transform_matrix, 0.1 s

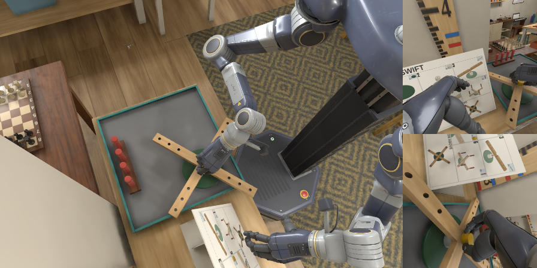R 479 -39 91, 27 -33 -91, 79 61 2, 19, tips 13 27 124, 24 59 125, 6 63 124, -10 43 56, -22 42 51. L 418 222 209, 0 -47 -88, -100 0 0, 96, tips 15 12 123, 21 -106 124, 4 -106 125, -13 -107 122, -28 -104 102. Base. Camera 634 192 985, -19 -34 -92, -91 40 4
right matrix: -0.545 0.793 0.272 0.479 0.723 0.609 -0.326 -0.039 -0.424 0.019 -0.905 0.091; gripper: 0.019; thumb: 0.013 0.027 0.124; index: 0.024 0.059 0.125; middle: 0.006 0.063 0.124; ring: -0.010 0.043 0.056; little: -0.022 0.042 0.051
left matrix: 0.000 -1.000 0.002 0.418 -0.883 -0.002 -0.469 0.222 0.469 -0.002 -0.883 0.209; gripper: 0.096; thumb: 0.015 0.012 0.123; index: 0.021 -0.106 0.124; middle: 0.004 -0.106 0.125; ring: -0.013 -0.107 0.122; little: -0.028 -0.104 0.102
base: 0.000 0.000 0.000

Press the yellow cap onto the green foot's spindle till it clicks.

right matrix: -0.551 0.792 0.264 0.478 0.722 0.611 -0.326 -0.039 -0.419 0.011 -0.908 0.091; gripper: 0.004; thumb: 0.020 0.061 0.110; index: 0.021 0.044 0.119; middle: 0.006 0.048 0.118; little: -0.021 0.041 0.051
left matrix: 0.001 -1.000 0.002 0.419 -0.884 -0.002 -0.468 0.222 0.468 -0.001 -0.884 0.209
